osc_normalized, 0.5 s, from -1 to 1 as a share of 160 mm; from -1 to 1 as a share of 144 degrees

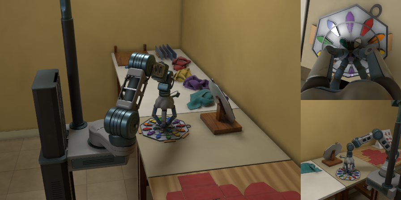R 389 199 43, 0 0 -100, -29 -96 0, 26, tips 0 -22 157, 22 0 158, 0 23 157, -23 0 158. Base. Camera 20 -1304 884, 17 89 -42, 98 -19 0

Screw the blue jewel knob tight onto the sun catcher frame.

[0.001, 0.001, -0.002, 0.000, -0.001, 0.259, 0.60, 0.000, -0.017, 0.002, 0.037, 0.000, 0.002, 0.000, 0.030, 0.002, -0.025, 0.000, -0.002, 0.000, 0.000, 0.000]
